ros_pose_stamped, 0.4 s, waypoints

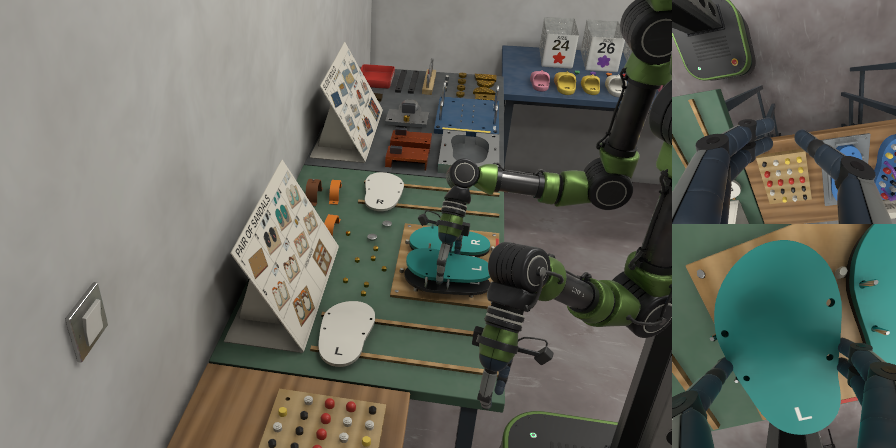R 458 -119 61, 0 1 -100, -19 -98 -1, 109, tips 0 -64 145, 12 63 147, -12 63 146. L 358 460 231, 0 0 -100, 25 97 0, 22, tips 0 20 146, 12 -19 146, -12 -19 146. Base. Camera 449 1326 1139, 17 -81 -56, -98 -20 0
right_pose: {position: {x: 0.4581, y: -0.1190, z: 0.0615}, orientation: {x: -0.995, y: 0.098, z: -0.002, w: 0.005}}
right_gripper: {position: 0.1094}
right_thumb: {thumb_x: 0.0000, thumb_y: -0.0636, thumb_z: 0.1446}
right_index: {index_x: 0.0115, index_y: 0.0628, index_z: 0.1469}
right_middle: {middle_x: -0.0115, middle_y: 0.0629, middle_z: 0.1461}
left_pose: {position: {x: 0.3580, y: 0.4605, z: 0.2313}, orientation: {x: 0.128, y: 0.992, z: -0.002, w: 0.000}}
left_gripper: {position: 0.0220}
left_thumb: {thumb_x: 0.0000, thumb_y: 0.0204, thumb_z: 0.1458}
left_index: {index_x: 0.0115, index_y: -0.0185, index_z: 0.1464}
left_middle: {middle_x: -0.0115, middle_y: -0.0190, middle_z: 0.1464}
base: {forward: 0.0000, left: 0.0000, turn_left: 0.000}

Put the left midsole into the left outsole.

right_pose: {position: {x: 0.4628, y: -0.1196, z: 0.0589}, orientation: {x: -0.995, y: 0.098, z: -0.001, w: 0.007}}
right_gripper: {position: 0.0944}
right_thumb: {thumb_x: 0.0000, thumb_y: -0.0369, thumb_z: 0.1465}
right_index: {index_x: 0.0115, index_y: 0.0394, index_z: 0.1495}
right_middle: {middle_x: -0.0115, middle_y: 0.0386, middle_z: 0.1481}
left_pose: {position: {x: 0.3584, y: 0.4601, z: 0.2314}, orientation: {x: 0.128, y: 0.992, z: -0.002, w: 0.000}}
left_gripper: {position: 0.0221}
left_thumb: {thumb_x: 0.0000, thumb_y: 0.0206, thumb_z: 0.1459}
left_index: {index_x: 0.0115, index_y: -0.0189, index_z: 0.1465}
left_middle: {middle_x: -0.0115, middle_y: -0.0187, middle_z: 0.1465}
base: {forward: 0.0000, left: -0.0001, turn_left: 0.000}
